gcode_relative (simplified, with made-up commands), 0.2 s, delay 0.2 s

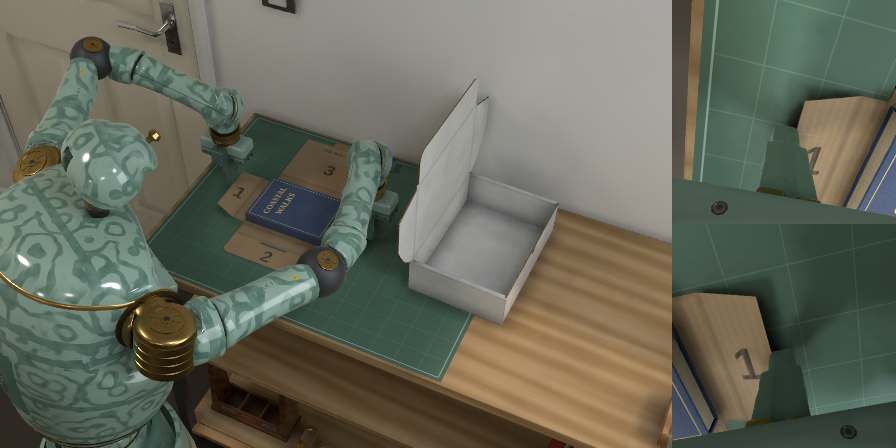R 654 -69 849, 0 -1 -100, 47 -88 1, 0. L 505 262 848, 0 1 -100, 47 -88 -1, 0. Base. Camera -150 -1126 2269, 39 57 -72, 81 -58 -2

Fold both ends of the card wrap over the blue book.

T1 G91 G1 X-23.3 Y12.9 Z-0.4
T2 G91 G1 X-22.7 Y14.1 Z0.0
